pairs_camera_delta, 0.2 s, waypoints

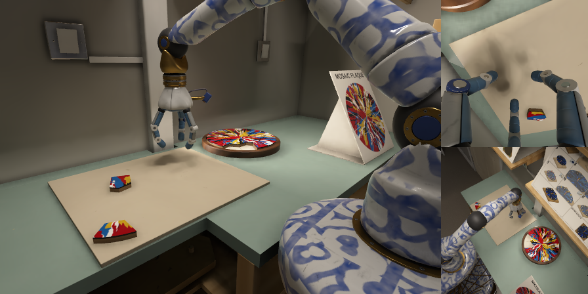R -120 -17 715, -1 94 33, -10 33 -94, 65, tips 0 -41 146, 35 21 147, -35 20 147. Base. Camera 294, 1 -95 -32

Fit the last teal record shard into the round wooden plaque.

position x=-39 y=+15 z=-43 rotation rx=-0.1 ry=+2.8 rz=+0.9 grip=+1 thumb thumb_x=+0 thumb_y=+0 thumb_z=+0 index index_x=+0 index_y=+0 index_z=+0 middle middle_x=+0 middle_y=+0 middle_z=+0 | base forward=+0 left=+0 turn_left=+0.0
